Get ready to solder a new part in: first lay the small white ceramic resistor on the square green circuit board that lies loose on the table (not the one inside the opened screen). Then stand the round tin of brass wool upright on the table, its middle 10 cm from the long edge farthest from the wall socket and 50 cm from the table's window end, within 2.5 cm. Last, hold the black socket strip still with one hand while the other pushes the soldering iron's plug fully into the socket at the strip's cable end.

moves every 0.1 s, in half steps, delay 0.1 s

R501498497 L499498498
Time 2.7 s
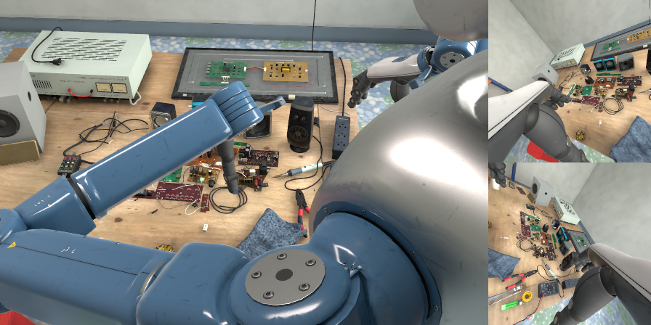C544 R582690485499600500436500576136t521485675i530648677m506649678r482650673l460647646e703654421 L479692442500600500564500423136t521516675i530351677m506351678r482350673l460353646e413639343

R501498497i499500500m500497500
Ri497500500m500473498r500485502l500497502 L501498497
Ri494500500m501437479r501441491l502469509
Ri493500499m502423446r502416458l509424494
Rm503443439r503428424l511413455
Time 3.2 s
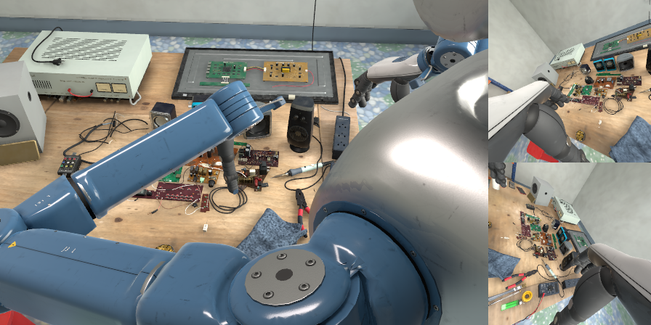C544 R582691485500600499436500576128t521485675i527648677m506618674r482628674l460639650e703654421 L479692442500600499564499423136t521516675i530351677m506351678r482350673l460353646e413639343

Rm502476455r501466433l506444432
Rm501495482r501493464l502483451
Rm500498491r501500491l501500480
Rm500500494r501500497l501502495
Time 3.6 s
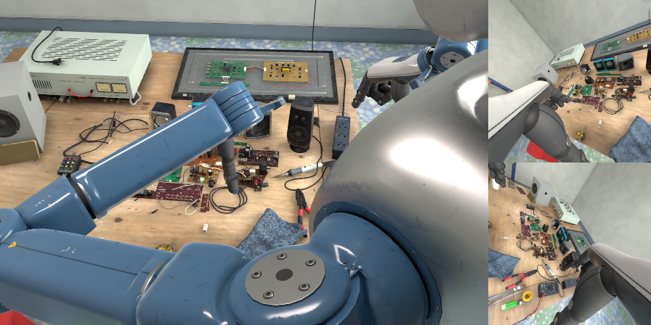C544 R582690485500600500436500577097t521484675i522643678m509562612r485557597l469554592e703654421 L479692442500600499564499423136t521516675i530351677m506351678r482350673l460353646e413640343

Rl501502495
R501498502m500500498l500501496
R500498506
R503500512501498497500e493506509
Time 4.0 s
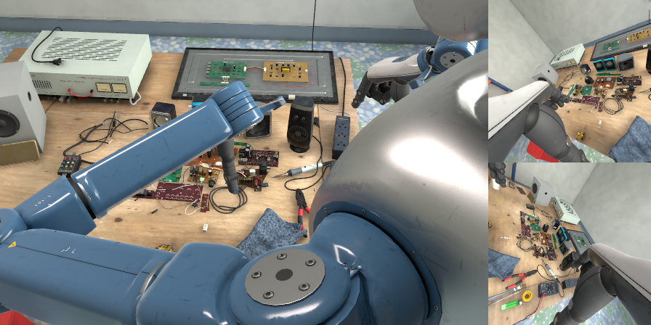C544 R582691485500600499436500576097t521484675i522643678m509562606r486557594l470556586e703654421 L479692442500600499564499423136t521516675i530351677m506351678r482350673l460353646e413640343

R503502518e489510511
R505502524501498497500e487512511
R505502530501498497500e486510514
R507504534500498496500e482514516
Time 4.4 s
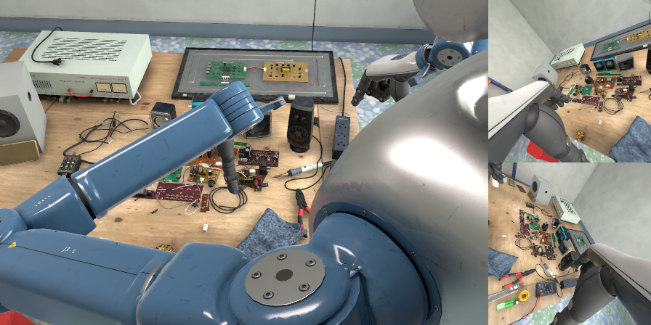C544 R583691489501600500435501576097t521484675i522643678m508562606r486557594l469555585e702656422 L479692442500600499564499423136t521516675i530351677m506351678r482350673l460353646e413640344

R507504540500498496500e481516518
R509506544500496496500e480518519
R510506548500494496500e478518520
R509504550500494496500e474518521
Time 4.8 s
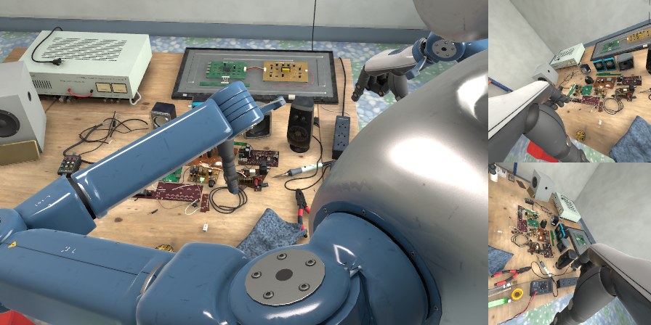C544 R585693498504600499433503574097t521484675i522643678m508562606r486557594l469555585e698659425 L479692442500600499564499423136t521516675i530351677m506351678r482350673l460353646e413640344

R508504553500494496500e471520524
R507504555500494496500e470520527
R508504557501492497500e469520525
R506502558499492498500e466520528
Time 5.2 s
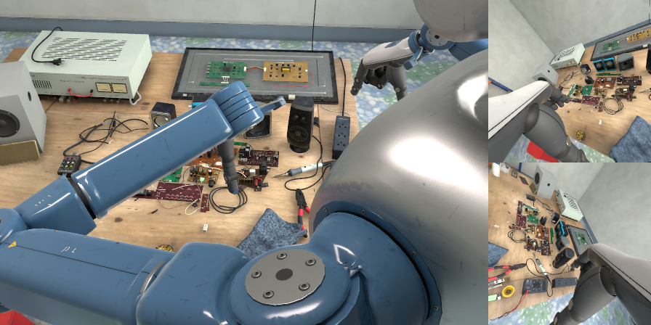C544 R587695509508600498430507571097t521484675i522643678m508562606r486557594l469555585e693662430 L479692442500600499564499423136t521516675i530351677m506351678r482350673l460353646e413640343

R506502558499490498500e462520530
R504502559499490498500e459518533
R503500557499488498500e459516533
R501500558499488498500e458514534
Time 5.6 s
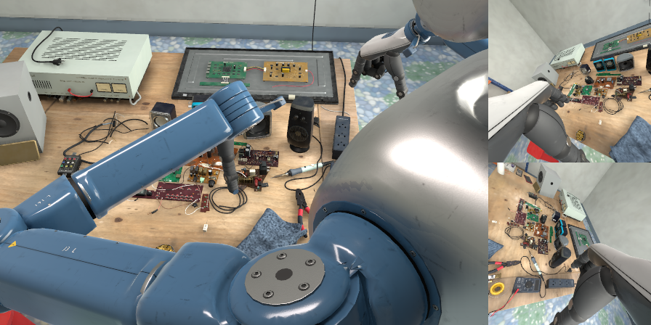C544 R588696521510599497425509565097t521484675i522643678m508562606r486557594l469555585e686665436 L479692442500600499564500423136t521516675i530351677m506351678r482350673l460353646e413639344

R499496558500488500500e456512537
R498494555500486500500e456510537
R495494552501486502500e455510537
R495492552501486502500e454506536
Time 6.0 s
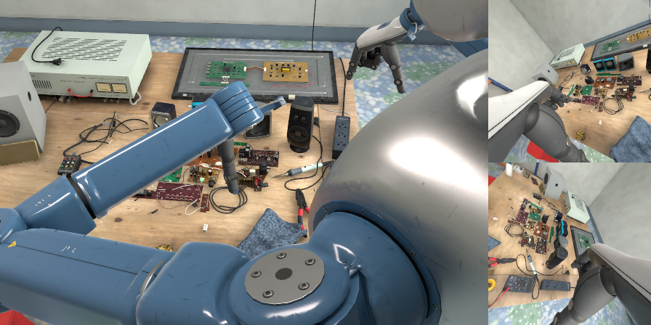C544 R588696533511599496419511558097t521484675i522643678m508562606r486557594l469555585e678668444 L479692442500600499564499423136t521516675i530351677m506351678r482350673l460353646e413640343

R494490550499484503500e455504537
R491488547501484502500e455500537
R490488545501484504500e456500537
R488486541501484504500e458498534
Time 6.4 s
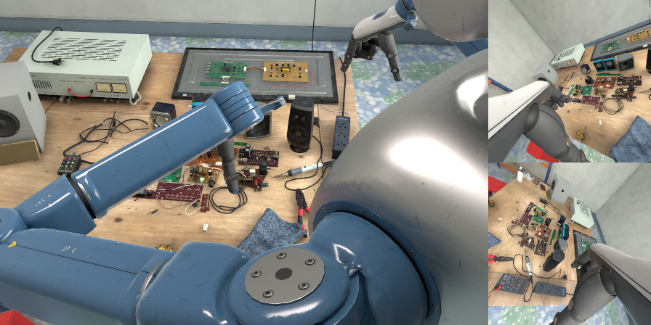C544 R587695544510599496413510548097t521484675i522643678m508562606r486557594l469555585e669668451 L479692442500600499564499423136t521516675i530351677m506351678r482350673l460353646e413640343

R488484539500484506500e459496533
R486484536502486506500e459494531
R487484533502486506500e462492530
R488484530502486506500e464492529
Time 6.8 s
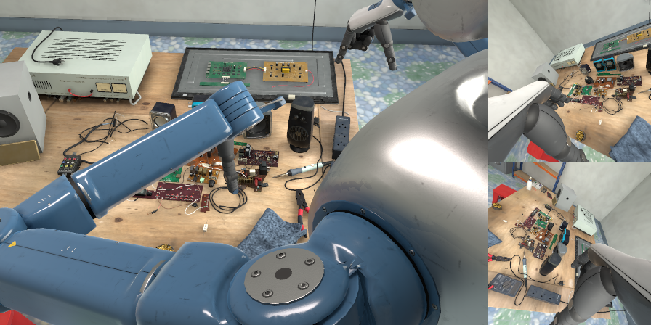C544 R584693553507600497408508537097t521484675i522643678m508562606r486557594l469555585e661667458 L479692442500600499564499423136t521516675i530351677m506351678r482350673l460353646e413639343

R488482529502488506500e466490528
R486484525502488506500e467490526
R489482522501490504500e470490523
R490484517501490504500
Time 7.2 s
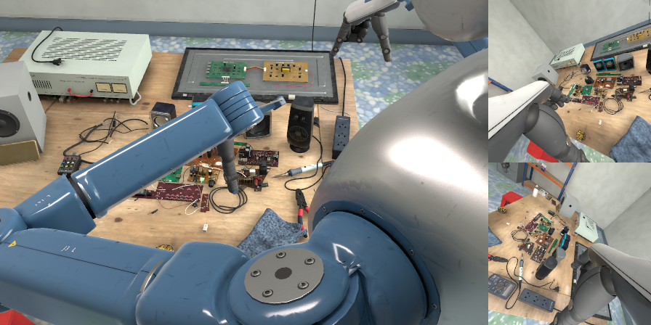C544 R581690559504600498404504529097t521484675i522643678m508562606r486557594l469555585e655665463 L479692442500600499564499423136t521516675i530351677m506351678r482350673l460353646e413639343

R491486514503492503500
R492488512503492503500
R493488509503494503500
R494490507501496504500
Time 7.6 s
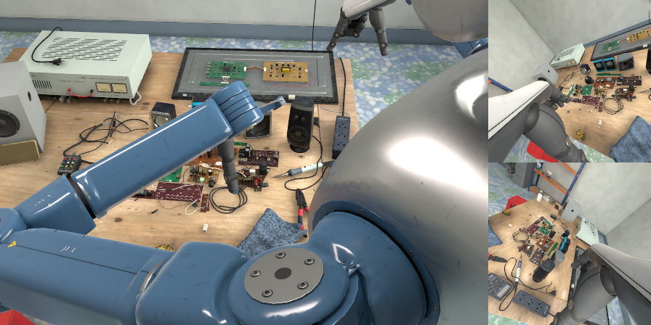C544 R579688563502600499402502522097t521484675i522643678m508562606r486557594l469555585e652663467 L479692442500600499564499423136t521516675i530351677m506351678r482350673l460353646e413640343

R495492504501498502500
hold
hold
hold
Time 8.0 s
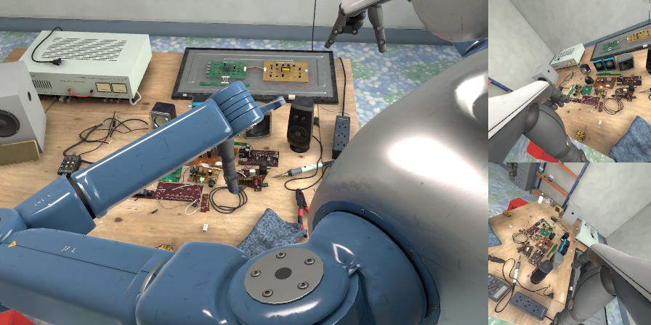C544 R578686565500600500402500520097t521484675i522643678m508562606r486557594l469555585e650662468 L479692442500600499564499423136t521516675i530351677m506351678r482350673l460353646e413640343

hold
hold
R500494496
R500494494
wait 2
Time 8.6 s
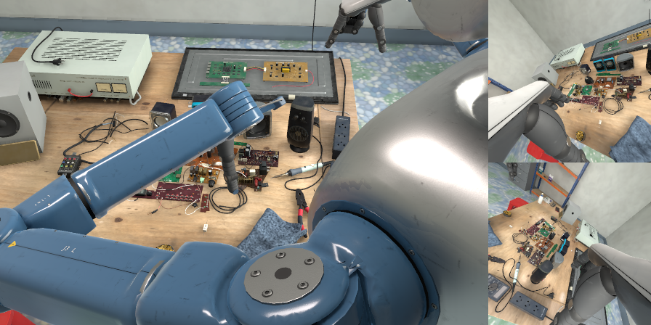C544 R578686564500600500402500520097t521484675i522643678m508562606r486557594l469555585e650662468 L479692442500600499564499423136t521516675i530351677m506351678r482350673l460353646e413640343

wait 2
Li499500500m500512500r500503501
Li496500500m500542491r500535500l501514506
Li493500499m501574462r501577476l505556506
Li493500499m503569438r503584439l510587476
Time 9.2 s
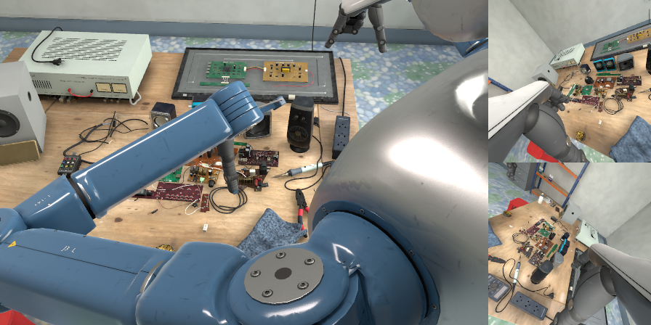C544 R578686564500600500402500520097t521484675i522643678m508562606r486557594l469555585e650662468 L479692442500600499564499423128t521516675i527352677m505380674r482372674l461361650e413640343

Lm504542440r504554424l508573440
Lr502517447l505536437
Lm500503487r501501479l501505466
Lm500501496r500499495l501500491
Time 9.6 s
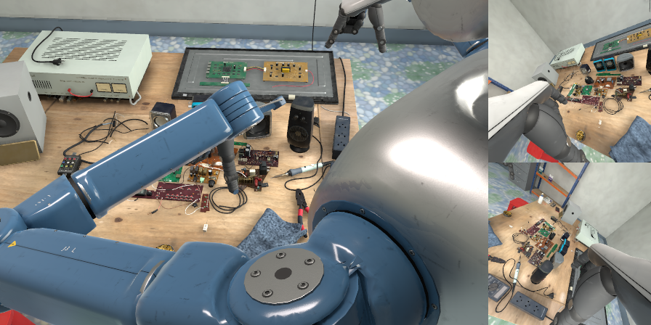C544 R578686564500600500402500520097t521484675i522643678m508562606r486557594l469555585e650662468 L479692442500600499564499423100t521516675i522352676m509438608r486443597l469446593e413640343

Lr500500498l501500497
Rt500502501i499500500 L497498499500498500500t500498500i500509502l500499495
Rt500505501i499497500 L493500505500490500500t500495501i500512502
Rt500508501i500493500 L487504511503480501500t500492501i500514501
Rt500510501i500491500 L482506520503472503500t500491501i500512500
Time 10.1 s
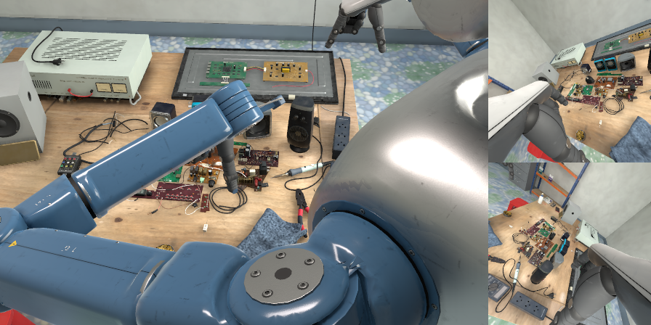C544 R578686564500600500402500520095t521486676i521642678m508562606r486557594l469555585e650662468 L478692442500600499566499425093t522513676i522359678m509438606r486443594l469445586e414640344

Rt500511501i500490500 L475508525501466504500t500490500i500511500
Rt500509501i500490500 L474508527501462504500t500489500i500510500e530512542
Rt500504499i500490500 L474508526501462504500t500489500i500510500e530510542
Rt500502498i500490500 L475508525501462504500t500489500i500511500e532512543
